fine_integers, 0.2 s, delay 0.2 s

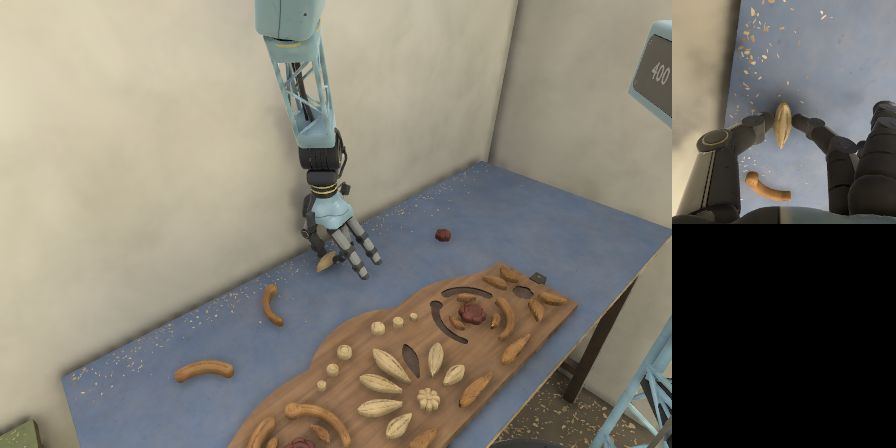R 608 -334 37, -2 0 -100, -93 38 2, 21, tips 0 -25 175, 30 117 163, 0 20 178, -30 117 163. Base. Camera 404 424 661, 19 -80 -56, -98 -21 -4
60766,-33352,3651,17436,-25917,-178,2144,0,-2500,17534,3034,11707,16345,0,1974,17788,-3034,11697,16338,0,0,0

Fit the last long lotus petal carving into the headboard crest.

56019,-27872,7783,19398,-24401,-157,678,0,-2222,17454,3034,11323,16574,0,1506,17651,-3034,11022,16781,2,-1,2
